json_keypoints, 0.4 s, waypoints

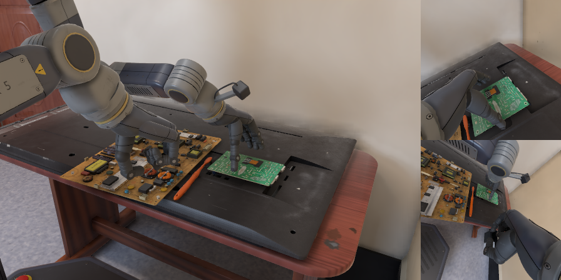R 264 -127 162, 0 0 -100, 91 42 0, 7, tips 17 31 106, 18 63 108, 7 43 74, -10 40 66, -21 39 59. L 501 33 85, 23 -21 -95, -77 -64 -5, 96, tips 15 12 123, 21 -106 124, 4 -106 125, -13 -107 122, -28 -104 102. Camera 224 -628 454, 25 87 -42, 96 -27 0
{"right": {"points": [264.1, -127.9, 282.1, 251.5, -133.2, 162.1, 276.2, -121.6, 162.1], "thumb": [17.4, 30.9, 105.9], "index": [17.8, 63.1, 108.0], "middle": [6.5, 43.3, 73.7], "ring": [-9.6, 40.4, 66.0], "little": [-21.4, 39.2, 59.4]}, "left": {"points": [473.4, 58.5, 199.1, 456.5, -3.5, 82.4, 545.6, 70.5, 87.7], "thumb": [15.0, 12.4, 122.7], "index": [21.1, -105.7, 124.2], "middle": [4.0, -106.2, 125.3], "ring": [-12.5, -106.9, 121.5], "little": [-28.1, -104.4, 102.2]}}

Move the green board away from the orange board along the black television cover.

{"right": {"points": [264.2, -127.1, 280.3, 251.4, -132.5, 160.3, 276.4, -120.8, 160.3], "thumb": [17.4, 30.8, 106.0], "index": [17.8, 63.0, 107.9], "middle": [6.5, 43.4, 73.9], "ring": [-9.6, 40.2, 65.3], "little": [-21.5, 39.5, 59.1]}, "left": {"points": [473.4, 59.3, 198.5, 456.3, -2.8, 81.8, 545.6, 71.0, 87.1], "thumb": [15.1, 12.3, 122.7]}}
